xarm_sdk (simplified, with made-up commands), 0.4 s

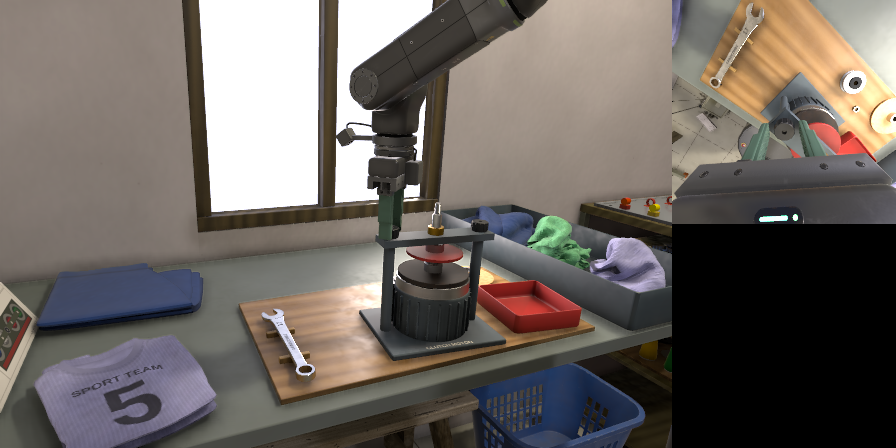R 584 194 209, 0 0 -100, 61 -79 0, 42. Base. Camera -19 618 423, 85 -45 -28, -47 -88 2
arm.set_servo_cartesian([583.8, 193.6, 208.6, 179.9, 0.2, 37.7])
arm.set_gripper_position(323)
base.move(0.0, 0.0, 0.0)

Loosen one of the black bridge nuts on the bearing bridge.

arm.set_servo_cartesian([583.8, 193.7, 209.0, 179.9, 0.2, 37.7])
arm.set_gripper_position(14)
